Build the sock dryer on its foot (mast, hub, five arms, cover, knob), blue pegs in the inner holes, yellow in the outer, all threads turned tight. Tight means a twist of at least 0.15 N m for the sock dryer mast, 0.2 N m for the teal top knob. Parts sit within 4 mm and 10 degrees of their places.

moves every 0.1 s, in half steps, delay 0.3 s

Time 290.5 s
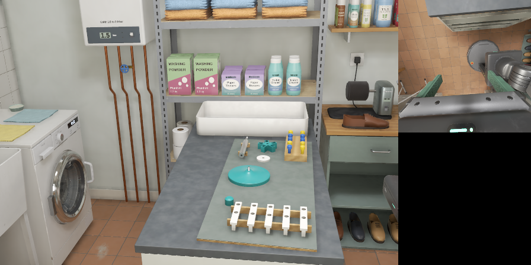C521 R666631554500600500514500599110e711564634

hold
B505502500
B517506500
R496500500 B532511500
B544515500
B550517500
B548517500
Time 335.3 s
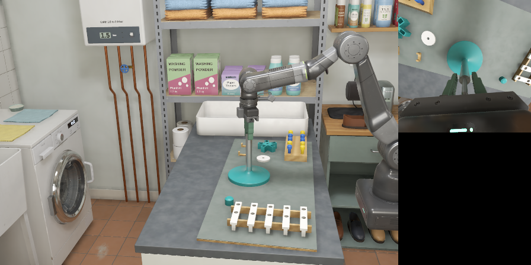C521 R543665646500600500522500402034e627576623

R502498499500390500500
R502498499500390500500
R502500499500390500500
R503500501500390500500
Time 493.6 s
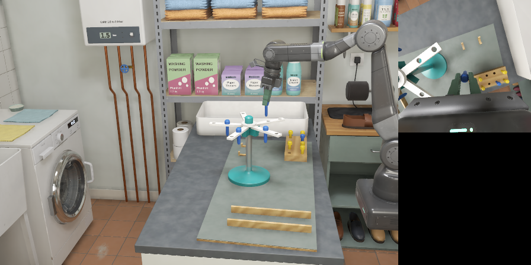C521 R563644688484598507541500591018e647569632

R441480442499484503500
R469514469499490503500
R493524488
R501514497
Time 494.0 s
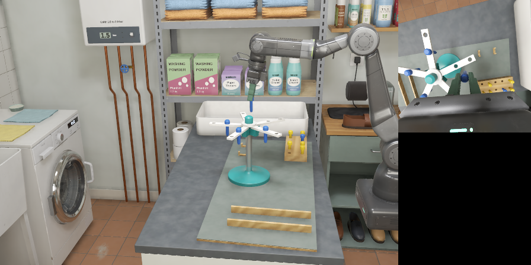C521 R545634672484599505527500596018e639572629

R503504501
hold
hold
R502498499
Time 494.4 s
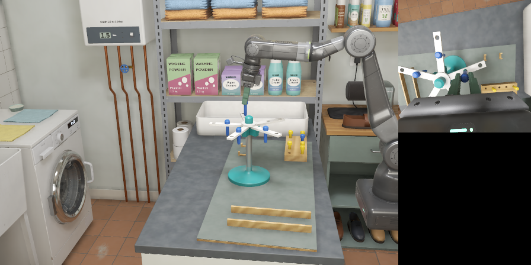C521 R541637667483598504522500597018e636572628

R502500499
R502506499
R502516499
R502524499
R502532499
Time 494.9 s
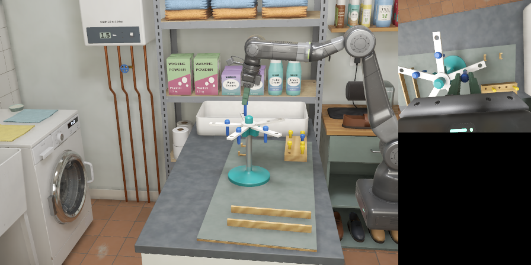C521 R541637668482598504523500597018e636572629

R503540498498500501500
R504544500
R504536500500500500500
R502524499
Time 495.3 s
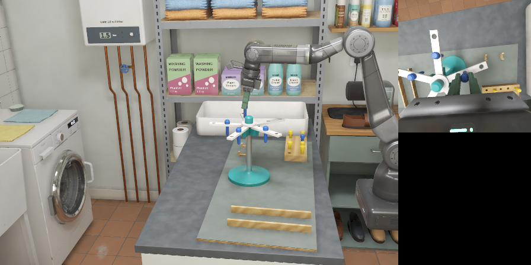C521 R541643668483598504523500597018e635573629

hold
hold
hold
hold
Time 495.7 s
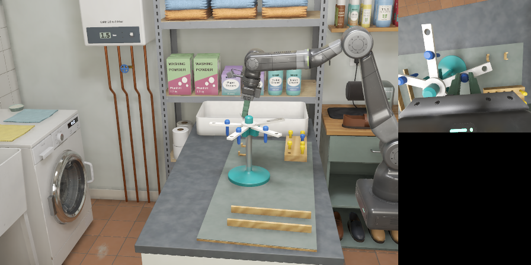C521 R541650668482598503523501597018e634573629

R503500501
hold
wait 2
R503498498500500500519
hold
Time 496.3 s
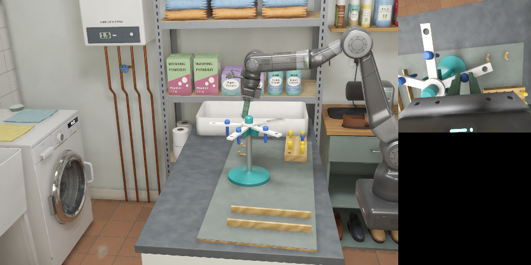C521 R541651668482598503523501597018e634573629

hold
hold
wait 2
R503486501
R503462501
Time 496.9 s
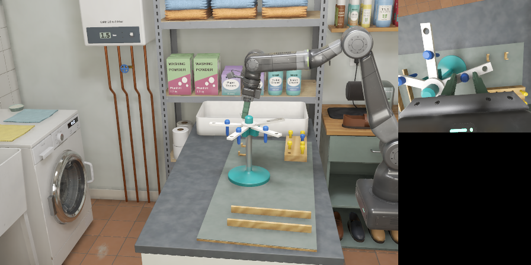C521 R541651668483598503523501597038e634573629

R522454512500504500500
R555466536500512500500
R582488557500518500500
R594506564500520500500
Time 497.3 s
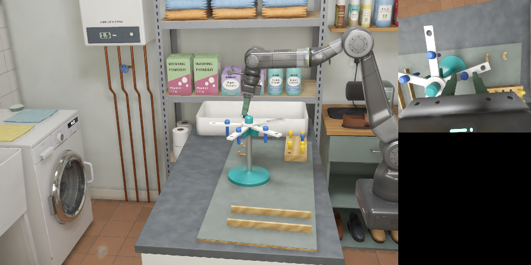C521 R541646668483598503523501597037e635573629

R595518566500522500500
R596522565502522499500
R595528563502522499500
R592538561502522499500
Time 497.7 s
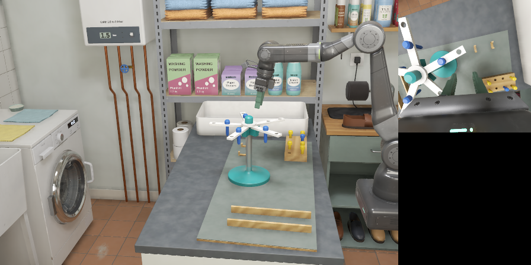C521 R558645680483598505535501593037e645569630

R588548559502522499500
R584558556501520497500
R580566554499520498500
R577570553500522500500
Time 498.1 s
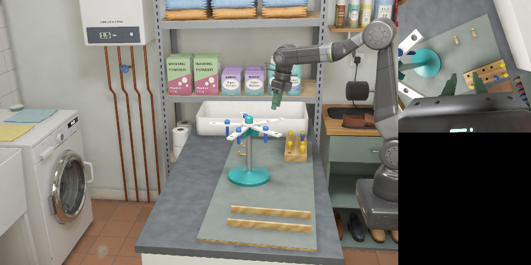C521 R576651692484598508549501587037e654567631

R576570552502522499500
R576570552502522499500
R573570549502520499500
R567570543502518499500
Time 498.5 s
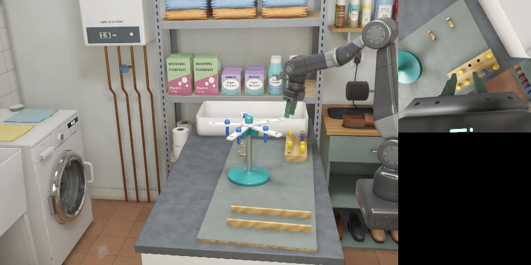C521 R595667706486598510563501577037e656567635

R549564531502514499500
R523554514
R506534501
R501514497
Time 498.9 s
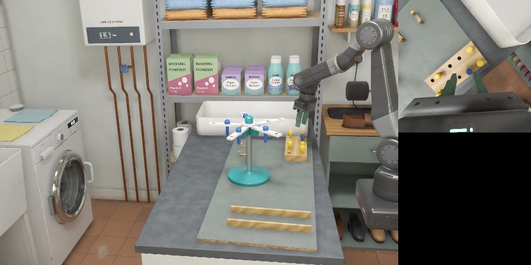C521 R610682716488599513574500568037e655569643

R501502497500500500500
hold
hold
hold
